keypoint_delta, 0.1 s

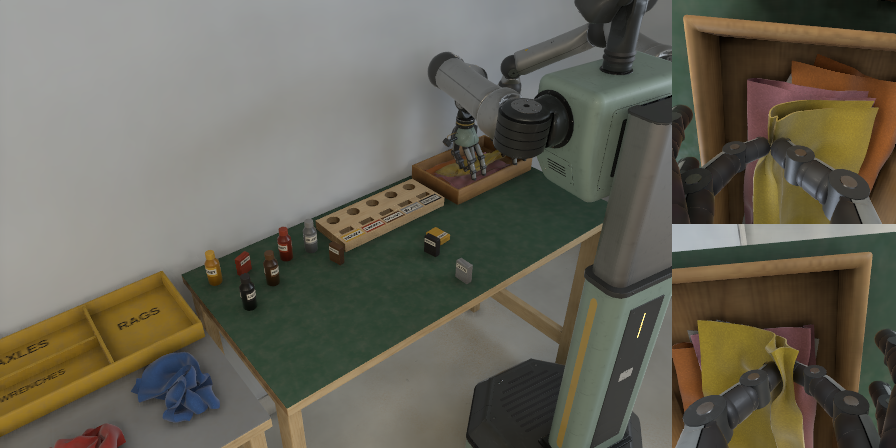R 524 1006 1862, 0 100 0, 57 0 -82, 0, tips 0 -10 145, 23 77 145, 0 7 149, -23 78 145. L 367 1000 1765, -1 100 0, -57 -1 82, 0, tips 0 -1 143, 23 -78 145, 0 -19 146, -23 -78 145. Base. Camera 1083, -3 57 82, 100 6 0

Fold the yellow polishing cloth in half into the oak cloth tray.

R501500499488499516511499483t500485499i500518490m500515498r500516491 L502500497485500520513500480t500524502i500483490m500493500r500484491 B500500500
